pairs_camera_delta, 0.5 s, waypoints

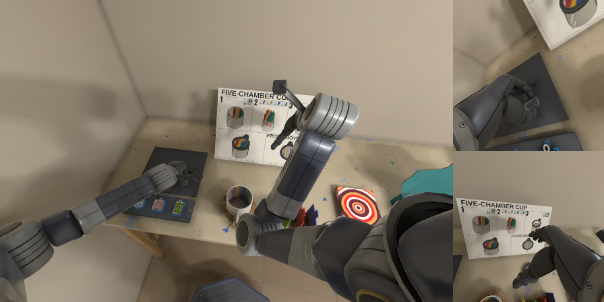R 166 -51 580, -31 43 85, 59 -61 53, 96, tips 15 -12 123, 21 106 124, 4 106 125, -13 107 122, -28 104 102. L -175 120 793, 0 63 78, 3 78 -63, 26, tips 15 -27 124, 23 -69 125, 6 -69 125, -10 -40 65, -21 -39 58. Base. Camera 1516, 0 -63 -78

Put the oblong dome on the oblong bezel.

R: position x=+0 y=+0 z=+0 rotation rx=+0.3 ry=+0.0 rz=+0.0 | L: position x=+0 y=+0 z=+0 rotation rx=+0.1 ry=-0.3 rz=-0.4 grip=-5 thumb thumb_x=+0 thumb_y=-2 thumb_z=+0 index index_x=+0 index_y=+4 index_z=+0 middle middle_x=+0 middle_y=+4 middle_z=+0 ring ring_x=+0 ring_y=+0 ring_z=+2 little little_x=+0 little_y=+0 little_z=+2 | base forward=-1 left=+0 turn_left=+0.0
